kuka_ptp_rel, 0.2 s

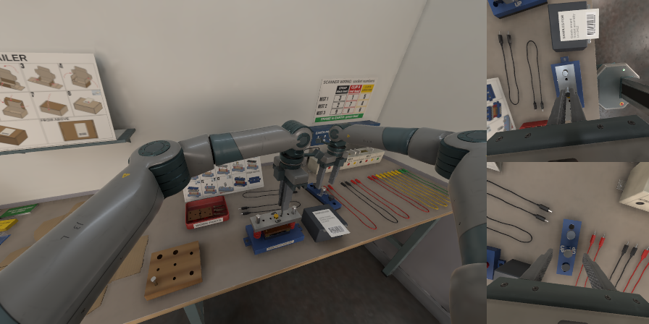R joints 109 56 -122 71 -75 78 0, 659 -555 891, 0 0 -100, 18 -98 0, 76. L joints 97 -18 -86 69 96 -94 0, 518 -261 958, 0 0 -100, -100 -5 0, 11. Torso joints 627. Base. Camera 144 -25 1377, 84 -20 -50, -24 -97 0

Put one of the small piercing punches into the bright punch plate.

L: PTP_REL {A1 -0.40, A2 0.07, A3 -0.24, A4 0.22, A5 -0.30, A6 0.26, A7 0.11}
L: GRIP(0.4)
